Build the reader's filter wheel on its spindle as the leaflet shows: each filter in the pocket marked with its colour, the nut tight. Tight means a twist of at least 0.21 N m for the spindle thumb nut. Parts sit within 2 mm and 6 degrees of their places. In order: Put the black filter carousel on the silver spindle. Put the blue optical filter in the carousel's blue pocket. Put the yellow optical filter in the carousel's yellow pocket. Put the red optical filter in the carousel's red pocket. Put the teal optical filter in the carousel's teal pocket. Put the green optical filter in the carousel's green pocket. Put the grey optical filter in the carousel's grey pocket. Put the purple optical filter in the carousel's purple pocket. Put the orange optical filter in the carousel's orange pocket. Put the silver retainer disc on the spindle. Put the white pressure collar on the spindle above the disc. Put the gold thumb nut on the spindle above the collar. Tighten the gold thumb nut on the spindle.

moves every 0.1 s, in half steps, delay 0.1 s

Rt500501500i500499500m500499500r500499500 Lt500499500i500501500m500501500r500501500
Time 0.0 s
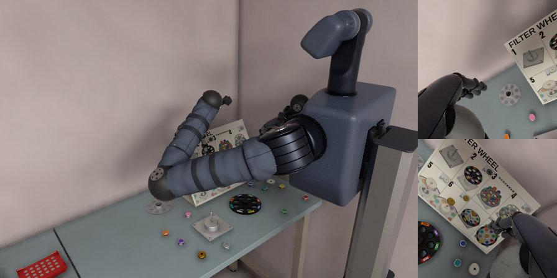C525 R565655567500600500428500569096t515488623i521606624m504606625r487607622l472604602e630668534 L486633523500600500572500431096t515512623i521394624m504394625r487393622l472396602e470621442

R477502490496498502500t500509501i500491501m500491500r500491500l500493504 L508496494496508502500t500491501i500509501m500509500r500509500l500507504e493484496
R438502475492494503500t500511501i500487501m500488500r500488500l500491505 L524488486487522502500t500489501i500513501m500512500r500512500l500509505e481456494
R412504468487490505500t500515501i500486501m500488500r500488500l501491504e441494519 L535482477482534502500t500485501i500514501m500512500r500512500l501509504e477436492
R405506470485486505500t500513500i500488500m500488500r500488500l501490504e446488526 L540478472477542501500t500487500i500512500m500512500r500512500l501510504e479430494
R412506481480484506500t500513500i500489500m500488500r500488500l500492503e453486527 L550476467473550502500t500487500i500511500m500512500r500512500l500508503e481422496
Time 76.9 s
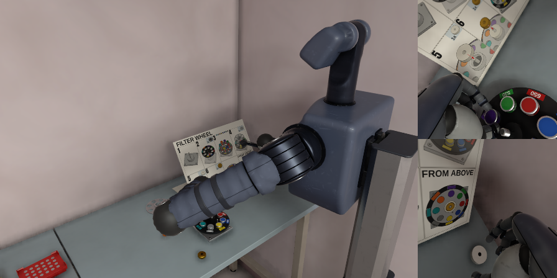C525 R564701592500600500536500593032t515515624i515579625m506543574r490540566l479539559e622676530 L493710526500600500511500401010t515470624i515435625m507455563r490457556l478459551e474638427

L500500500500494500500t501502500i500498500
L500498500500494500500t501503500i500497500
L500498500500494500500t501504500i500496500
L500494500500494500500t500505500i500496500m500501505r500500503l500500503
L500484500m500502507r500501504l500501503
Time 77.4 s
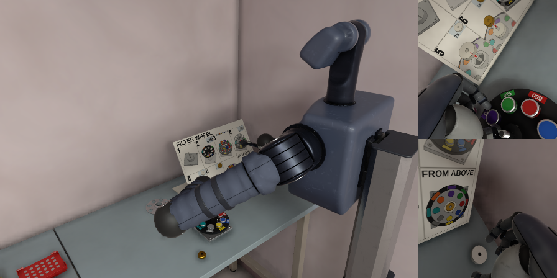C525 R564701592500600500536500593032t515515624i515579625m506543574r490540566l479539559e622676530 L493710525500600500517500401016t516475625i515431625m507456563r490458556l478459551e475639427

L496476499m500501507r500501507l501503504
L473478488500492500500m500500506l501502505
L444488475500482500500t500501500i500499500m499499505r500501504l500500503
L414504461500466500500m500500502r500500502l500500503e496486461
L394516453500454500500t499500500i500501500m500499502r500500502e500492459
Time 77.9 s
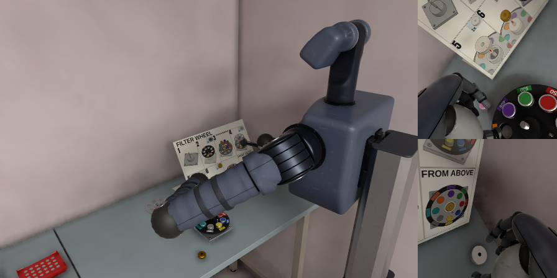C525 R564701593500600500536500593032t515515624i515579625m506543574r490540566l479539559e622676530 L485705522500600500527500404020t515478624i515429625m506457573r490460564l478461557e473637423

L385526451500448500500t500499500i500501500r500500502e506502464
L391534450500448500500t500501500i499500500e508508474
L409532460500462503500t500501500i500499500l500500501
L434526471500478503500t500501500
L463516484500490500500
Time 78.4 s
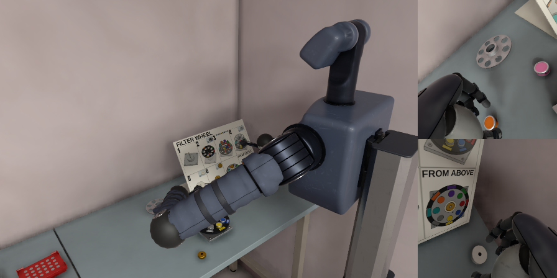C525 R564701592500600500536500593032t515515624i515579625m506543574r490540566l479539559e622676530 L457713510500600500563500423021t515478624i515428625m507456574r490460566l478461559e474637415

L488504495500496500500
L500498500l501500500
hold
L500502500
L503514500
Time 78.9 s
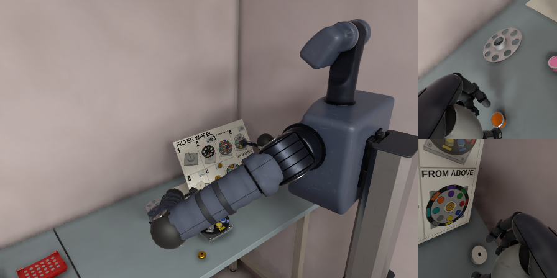C525 R564701592500600500536500593032t515515624i515579625m506543574r490540566l479539559e622676530 L454714509500600500566500425021t515478624i515428625m507456574r490460566l479461560e474637415

L503524500t500495500i500504500
L501520501i500505500
L500514500t500495500i500505500
Lt500495500i500505500
Lt500496500i500505500
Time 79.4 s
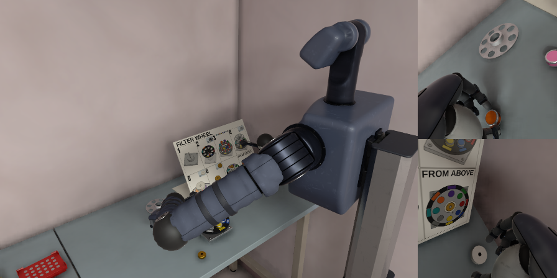C525 R564701592500600500536500593032t515515624i515579625m506543574r490540566l479539559e622676530 L454719509500600500566500425014t515473624i515433625m507456574r490460566l479461560e476639416

Lt500496500i500505500
L500500500t500498499i500503499
Lt501494498i501507498m500500498r500500498l500500499
Lt501489497i502510497m500500497r500500497l500500497
L503496500t501488497i502510497l501500497
L516478504500498500500i501511497m500500497r500500497
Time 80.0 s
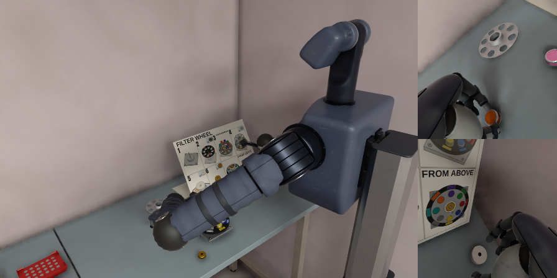C525 R564701592500600500536500593032t515515624i515579625m506543574r490540566l479539559e622676530 L454719509500600500566500425010t515471624i516436625m507456573r490460565l479461558e476639416

L533458509500496500500m500500497r500500497l501499497
L564452519500488500500m500500497
L593456526500478500500m500500497r500500497e508520524
L607464531500474500500m500500497r500500497l500500498e516532542
L606470533499474501500e522540553
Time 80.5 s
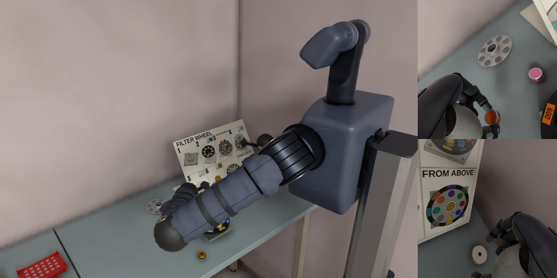C525 R564701592500600500536500593032t515515624i515579625m506543574r490540566l479539559e622676530 L467709512500600500573500431010t515471624i515436625m507456568r490460561l479460554e476641417

L594484528497478500500m500500497r500499497l500500498e526540554
L576496521499486499500e526534546
L543504513500494500500e517520526
L516508504500498500500m500499498r499499499l500499499
hold
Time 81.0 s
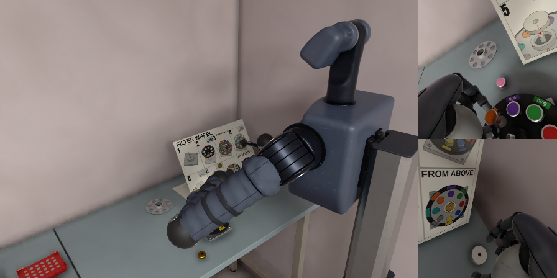C525 R564701593500600500536500593032t515515624i515579625m506543574r490540566l479539559e622676530 L489706518500600500583500444010t515471624i515436625m507456564r490459557l479460552e482650428

L500502500
Lr500498499l500499499
hold
L500500500
L500504500
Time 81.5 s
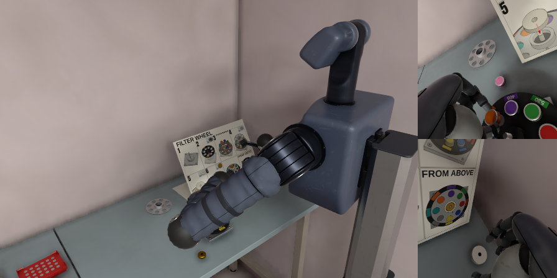C525 R564701592500600500536500593032t515515624i515579625m506543574r490540566l479539559e622676530 L489706518500600500583500444010t515471624i515436625m507455563r490457556l478458551e482650428

L497508500
L500510500
L500512500
L500512500
L500512500
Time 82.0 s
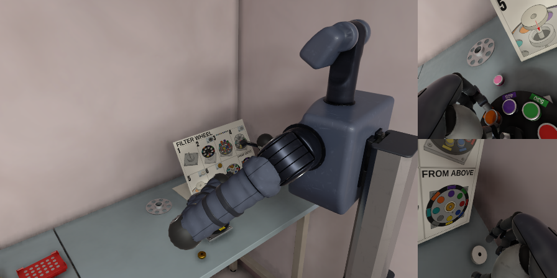C525 R564701592500600500536500593032t515515624i515579625m506543574r490540566l479539559e622676530 L489709518500600500583500444010t515471624i515436625m507455563r490457556l478458550e483651428

hold
hold
hold
L500500500500502500500t500491498i501508498
L500500500500504500500t500497499i500503499
L500500500500506500500t500501500i500499500
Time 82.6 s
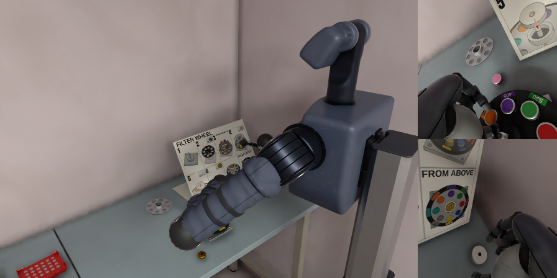C525 R564701592500600500536500593032t515515624i515579625m506543574r490540566l479539559e622676530 L489710518500600500582500443010t515471624i515436625m507455563r490457556l478458550e483651428

L500498500500506500500t500502500i500498500
L500498500500506500500t500503500i500497500
L500494500500506500500t500504500i500496500
L500484500t500504500i500496500m500501505r500502504l500501504
L496474502i500497500m500501506r500501504l500501503
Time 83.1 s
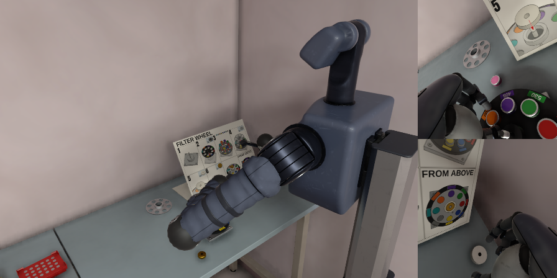C525 R564701592500600500536500593032t515515624i515579625m506543574r490540566l479539559e622676530 L489709518500600500579500439017t515475624i515432625m507455563r490457556l478458551e482650427

L474478519500502500500m499500506r500502507l501502506
L448488539t500504500i500496500m499500506r500501504l500501503e485482527
L420500560500504500500t500509500i500491500m500500502r500500504e485478543
L402508576500506500500t501500500i500501500m500500502r500500502l500500502e489478556
L394514582500508500500t500497500m500500502r500500502e495480567
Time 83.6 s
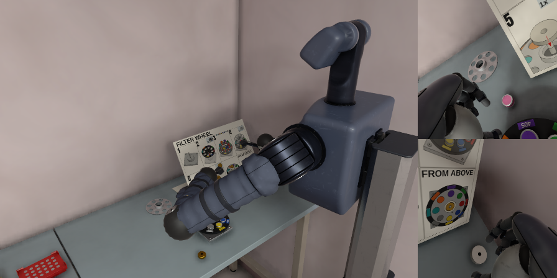C525 R564701592500600500536500593032t515515624i515579625m506543574r490540566l479539559e622676530 L478706526500600500578500437024t515480624i515426625m506456571r490459563l478460556e480646432

L393518580500508500500t500503500i500497500m500500503r500500502e501482575
L401520574501508501500t500507500i500493500m500500502r500500502l501500502e509484579
L409522569503508500500t500507500r500501501e519484586
L420524560e527484588
L434524551501502501500
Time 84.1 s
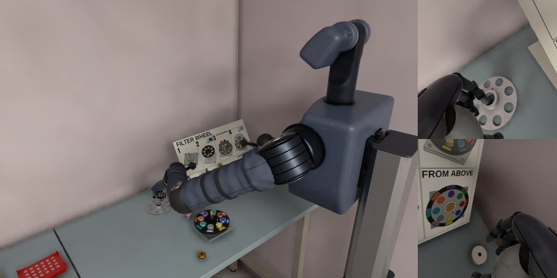C525 R564701592500600500536500593032t515515624i515579625m506543574r490540566l479539559e622676530 L449711549501600499573499432032t515485624i515421625m506456574r490460566l479461559e481641453

L455518534
L479508516
hold
hold
hold
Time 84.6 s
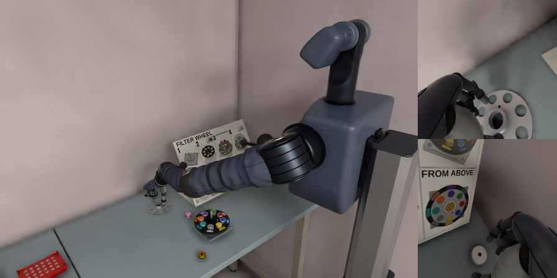C525 R564701592500600500536500593032t515515624i515579625m506543574r490540566l479539559e622676530 L441714555500600500572500431033t515486624i515421625m506456574r490460566l479460559e487638468

hold
hold
hold
L501500499
hold
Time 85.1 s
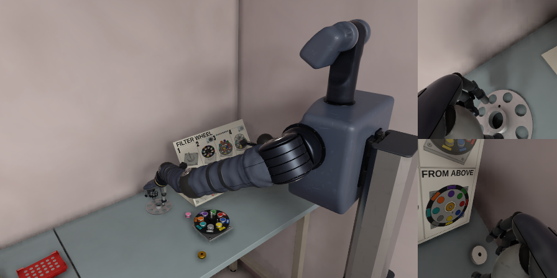C525 R564701593500600500536500593032t515515624i515579625m506543574r490540566l479539559e622676530 L441715555500600500572500431033t515486624i515421625m506456574r490460566l479460559e487638468

hold
hold
L500512500
L499524499t500495500i500504500
L500524500t500494500i500505500
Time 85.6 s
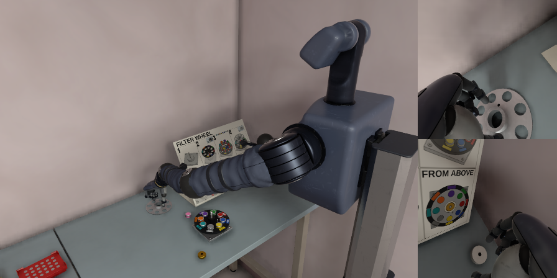C525 R564701592500600500536500593032t515515624i515579625m506543574r490540566l479539559e622676530 L441716555500600500573500431033t515486624i515421625m506456574r490460566l479460559e488638469

L499514501i500505500
Lt500496500i500505500
Lt500496500i500505500
Lt500496500i500505500
Lt500501500i500506500
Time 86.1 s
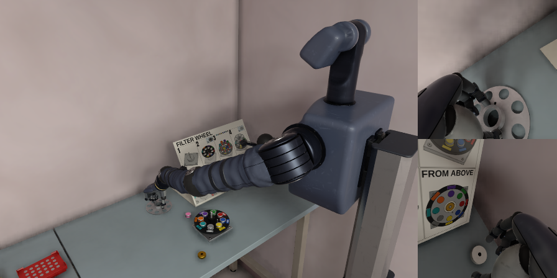C525 R564701592500600500536500593032t515515624i515579625m506543574r490540566l479539559e622676530 L441719555500600500572500431023t515480625i515428626m506456574r490460566l479460559e491639471

Lt500497499i500503499
Lt501492498i501508498m500500499r500500499l500500499
L504498498500502500500t501485497i501511497m500500497r500500497l500500497
L512480492500508500500i501512497
L526462483500518500500m500500497r500500497
L544458470500536500500m500500497r500500497l501499498
L561464461500552500500m500500497l501499498e450492407
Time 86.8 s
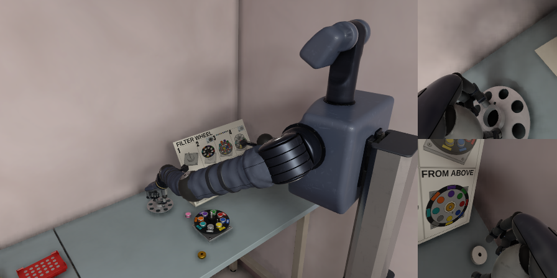C525 R564701593500600500536500593032t515515624i515579625m506543574r490540566l479539559e622676530 L443715553500600500568500427021t515478624i515430625m506456571r490460563l479460557e485640464

L562470459500560500500m500500497r500500497l501499498
L557474465500562497500m500500497r500500497l500500498
L550478470500562497500
L546478471499562499500m500500497r500499498l500500498
L544478473500562500500
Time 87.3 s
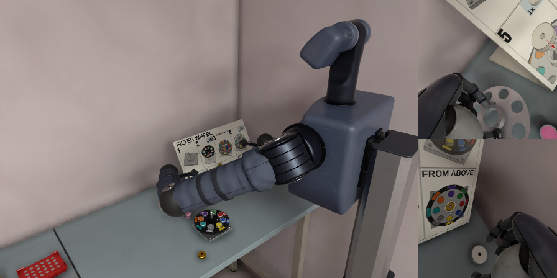C525 R564701592500600500536500593032t515515624i515579625m506543574r490540566l479539559e622676530 L458708543499600500521500402021t515479624i514430625m507456566r490460559l479460553e475636444

L543478474501562499500
L542478476500562497500m500499498r500499499l500499499
L542480476500564497500
L542480476500564497500
L542480476500562500500t500487498i502512498r499499499
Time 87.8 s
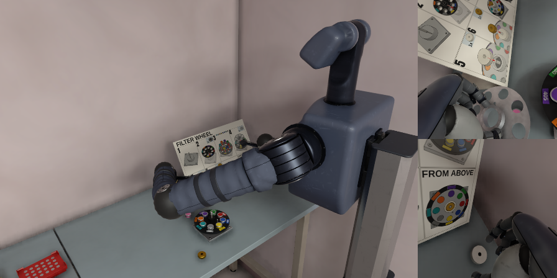C525 R564701592500600500536500593032t515515624i515579625m506543574r490540566l479539559e622676530 L469703537499600500470499405021t515479624i514430625m507455563r490459557l479459552e473634439

L542478476500562500500
L543478474499562499500e496488516
L543480474499562499500e496488519
L546480474499562499500e499490518
L550486473500562497500e502494518
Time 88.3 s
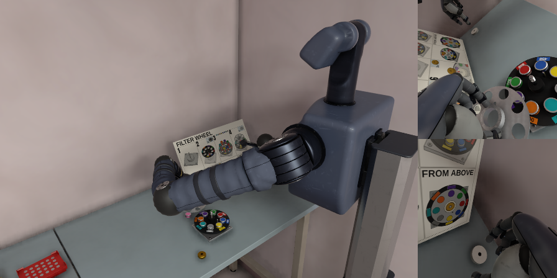C525 R564701592500600500536500593032t515515624i515579625m506543574r490540566l479539559e622676530 L481697529499600500419499441021t515478624i515429625m507455562r490458556l478458551e472633442

L554492468499562499500
L562502462499562499500
L565512459500556500500
L548532468500538500500
L528546482499520499500
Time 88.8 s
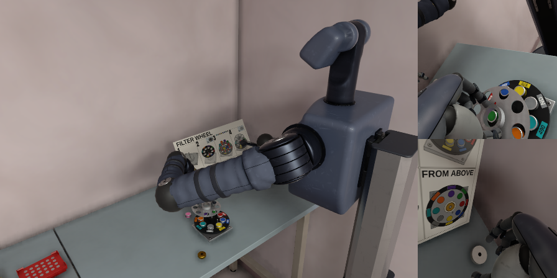C525 R564701592500600500536500593032t515515624i515579625m506543574r490540566l479539559e622676530 L496697519499600500400499494021t515478624i515429625m507455562r490458556l478458551e473633445

L512538492
L504520498
hold
hold
hold
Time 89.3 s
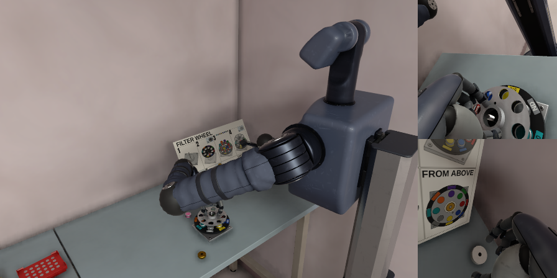C525 R564701592500600500536500593032t515515624i515579625m506543574r490540566l479539559e622676530 L500704517500600500400500503021t515478624i515429625m507455562r490458556l478458551e476637446

hold
hold
hold
L500498500
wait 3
L499500499500502500500
L496500499
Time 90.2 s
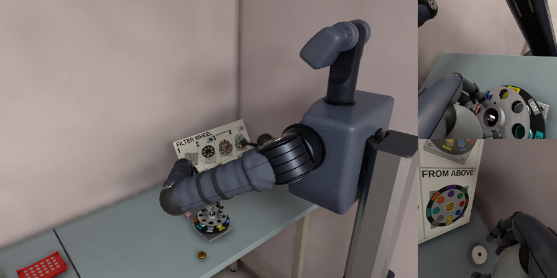C525 R564701592500600500536500593032t515515624i515579625m506543574r490540566l479539559e622676530 L500704517500600500400500503021t515478624i515429625m507455562r490458556l478458551e476636446

L497502500499502499500
L499506501
L500510500
L500510500
L500510500
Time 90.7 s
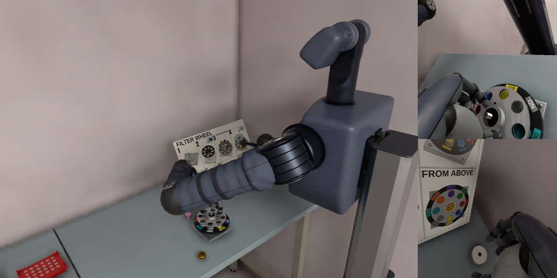C525 R564701592500600500536500593032t515515624i515579625m506543574r490540566l479539559e622676530 L500706517501600499400501504021t515478624i515429625m507455562r490458556l478458551e476637447

L500510500
L500508500
hold
hold
L500502500500498500500t500491498i501510498r500499499
L500502500500494500500t500497499i500503499r500499500
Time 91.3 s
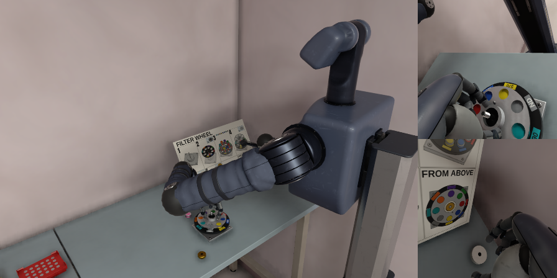C525 R564701592500600500536500593032t515515624i515579625m506543574r490540566l479539559e622676530 L500707517501600499400501504021t515478624i515429626m507455562r490458556l478458551e477638447

L500502500500494500500t500501500i500499500r500501500
L499502499500494500500t500502500i500498500r500501500e496494496
L500502500500494500500t500503500i500497500
L500500500500494500500t501504500i500496500
L500488500t501508500i500491500m500501505r500500503l500501501
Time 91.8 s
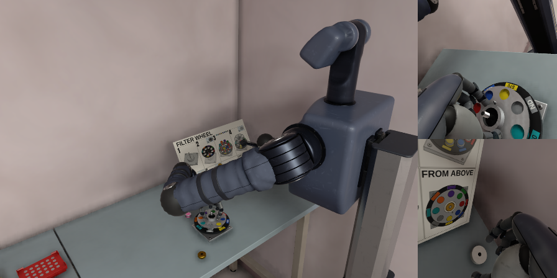C525 R564701592500600500536500593032t515515624i515579625m506543574r490540566l479539559e622676530 L500707517501600499400501499025t514481624i515427625m507455562r490458556l478458551e476637446

L498474496500496500500m500501506r500501503l501502505
L492468473500484500500t500503500i500496500m500500506r500501507l500501504
L484468450500466500500t500503500i500498500m500500506l500501503
L478476430500444500500t500504500i500497500m500500505l500500502
R501500499500502500500 L476484423501428501500m500501504r500500502
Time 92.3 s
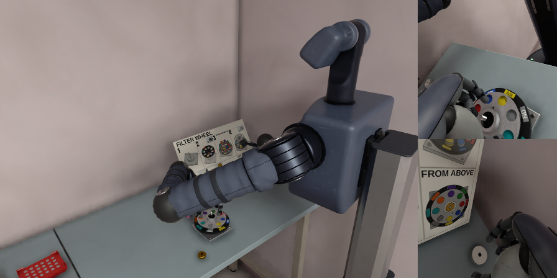C525 R564701593500600500536500593032t515515624i515579625m506543574r490540566l479539559e622676530 L498701512500600499401500485035t515487624i515419625m507456570r490460563l478460556e473635436

R512514505500510500500 L476492426501420501500r500500502l500500502e498470361
R523530513500522500500 L479494434501418499500m500500501r500500502e507462375
R530546520500538500500 L481496438501420499500m500500501l500500502
R532554521500546500500 L479498437500420500500l501500501
R529550519500538500500 L476504432500418500500
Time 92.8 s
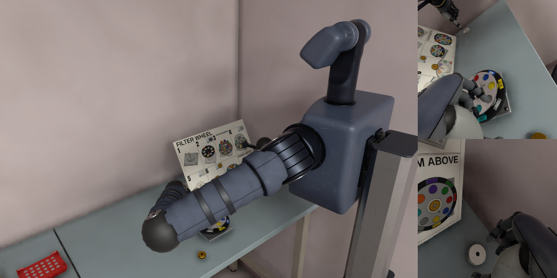C525 R569709596500600499555500584032t515515624i515579625m506543574r490540566l479539559e620676528 L491699491500600500442500418040t515491624i515416625m507457574r490460566l478460559e473626401

R523538513500524500500 L477506427500420500500l501501501
R513520507 L479506426500432500500e535464424
R506506503503504500500 L479506431500446500500
L487506458500470500500
R499500499500500500500
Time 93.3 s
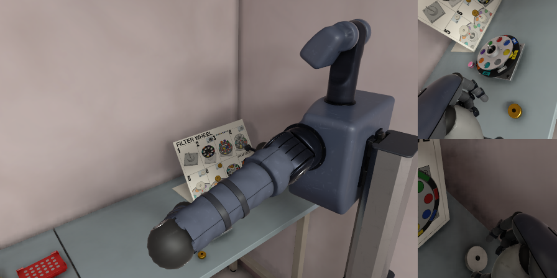C525 R573716598500600500567500574032t515515624i515579625m506543574r490540566l479539559e618676527 L485700472500600500500500400040t515491624i515416625m507457574r490460566l479461560e481615379

R497500500 L496502502
hold
L500500500
hold
hold
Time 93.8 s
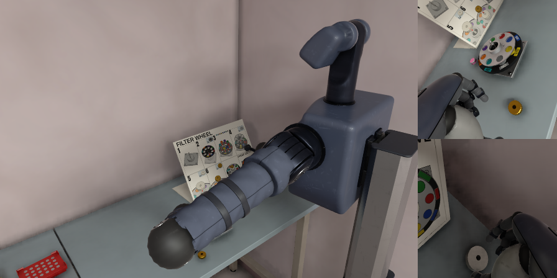C525 R573716598500600500567500574032t515515624i515579625m506543574r490540566l479539559e618676527 L484700472500600500502500400040t515491624i515416625m507457574r490460566l479461560e481614377

hold
L501500501
hold
L501500499
hold
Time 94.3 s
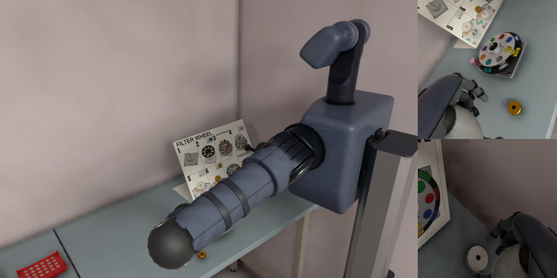C525 R573716598500600500567500574032t515515624i515579625m506543574r490540566l479539559e618676527 L484700472500600500502500400040t515491624i515416625m507457574r490460566l479461560e481614377

hold
R501512501
R500524503t500504500i500496500
R499522501t500505500i500495500
R500514500i500495500
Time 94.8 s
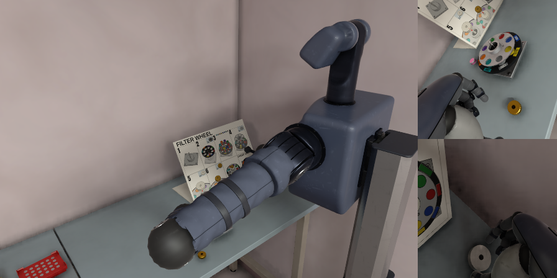C525 R573718598500600500567500574031t515515624i515579625m506543574r490540566l479539559e618676527 L484700472500600500502500400040t515491624i515416625m506457574r490460566l479461560e481614377

Rt500504500i500495500
Rt500504500i500495500
Ri500495500
R500502500t500504500i500495500
Ri500496499r500500499
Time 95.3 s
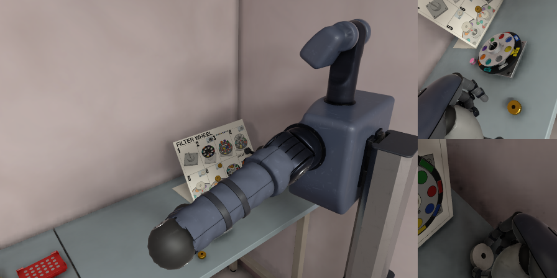C525 R573720598500600500567500574022t516521625i515573626m506543574r490540566l479539559e618676526 L484700472500600500502500400040t515491624i515416625m507457574r490460566l479461560e481614377

Rt500507498i501492498m500500498r500500497l500500498
R497500497500498500500t500508498i501491498m500500497
R487482485500494500500t500509498i501491498m500500497r500500497l501500497
R470464467500486500500m500500497r500500497
R447460443500468500500m500500497r500500497l501501498e505504486
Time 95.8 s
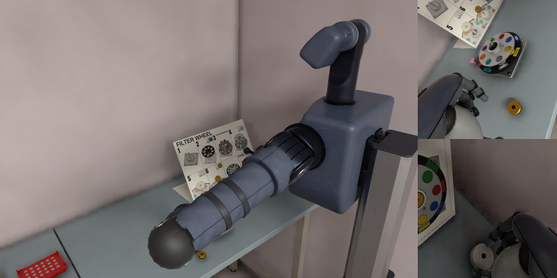C525 R571717596500600500565500576020t516522624i515571625m507544571r490540563l479539557e618676526 L485700472500600500502500400040t515491624i515416625m507457574r490460566l479461560e481614377

R426466421499452499500m500500497r500500497l500500498e509506481
R419470411499442499500e509504481
R419472411500434500500m500500497r500500497l500500498e512502487
R423476418499432501500e514502499
R426478424499434501500e515496528
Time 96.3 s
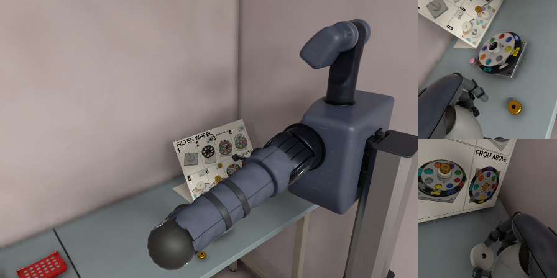C525 R553709576501600500526500597020t516522624i515571625m507544567r490540560l479540554e619677521 L484700472500600500502500400040t515491624i515416625m507457574r490460566l479461560e481614377

R428478428499436501500m500500497r499501498l500501498e512490552
R432480432499436501500e505486556
R435484432499434501500e497488541
R435484432499432501500m500501499r500501499l500501499e490490529
R434482427499428501500e484492529
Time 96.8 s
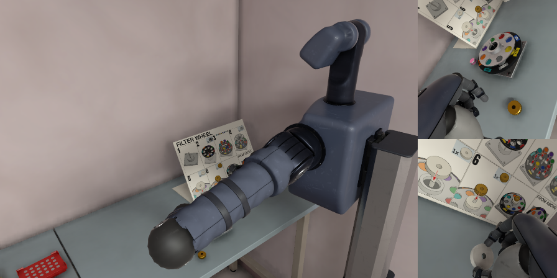C525 R532703555500600500459500591020t516522624i515571625m507544563r490541557l478541551e621675531 L484700472500600500502500400040t515491624i515416625m506457574r490460566l479461560e481614377

R435482426499424501500
R433482422499418501500r500502499
R429482418499416501500
R426482412499416501500
R424482411499422501500
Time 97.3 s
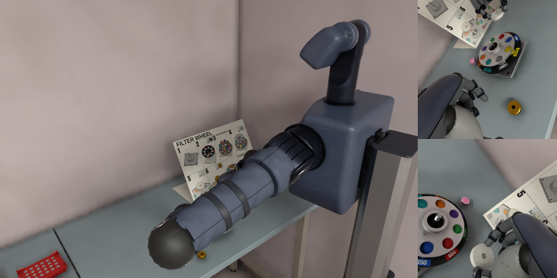C525 R515699535501600500411500547021t516522624i515571625m507545563r490543556l478542551e613672539 L485700472500600500502500400040t515491624i515416625m507457574r490460566l479461560e481615377

R433488419499438501500
R447494437499458501500
R469502466499478501500
R490504490
hold
